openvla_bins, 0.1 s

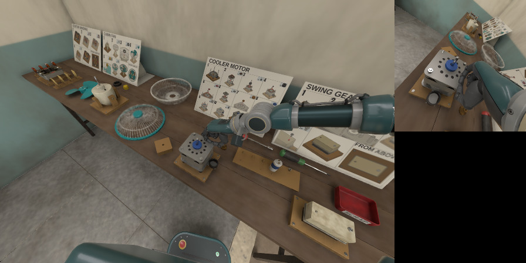R 59 48 549, -13 67 73, -81 -50 31, 0, tips 17 36 106, 20 56 108, 7 44 63, -10 41 57, -22 41 52. Base. Camera 563, 0 -65 -76

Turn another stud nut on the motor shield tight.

128 128 128 126 135 138 0 128 128 128 128 128 128 128 128 128 128 128 128 128 128 128 128 128 128
